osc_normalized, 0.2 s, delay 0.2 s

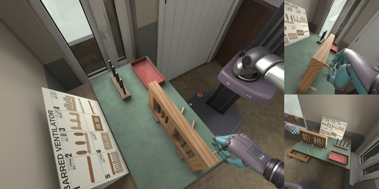R 593 86 197, 8 -37 -92, -24 -91 34, 0, tips 17 34 106, 19 54 108, 6 44 72, -10 40 63, -21 39 57. Base. Camera 812 0 707, -33 -42 -85, -72 69 -6

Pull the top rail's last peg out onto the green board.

[-0.107, 0.029, 0.000, 0.000, 0.000, 0.000, 1.00, 0.000, 0.000, 0.000, 0.000, 0.000, 0.000, 0.000, 0.001, -0.011, 0.000, 0.000, -0.016, -0.001, -0.001, -0.007, 0.000, 0.000, 0.000]
